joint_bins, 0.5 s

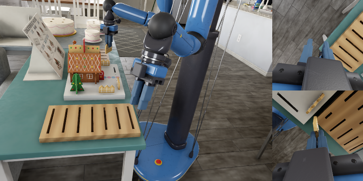R joints 18 -16 120 0 -104 -65, 315 -294 144, -1 0 -100, 73 -69 -1, 7. L joints 35 -1 117 0 -96 -18, 413 448 217, 28 19 -94, 31 -94 -10, 26. Torso joints 782. Base. Camera 625 903 549, -35 -79 -50, -93 35 9

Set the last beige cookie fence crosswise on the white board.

57 114 115 127 157 122 22 128 128 128 128 128 128 70 128 128 128 128
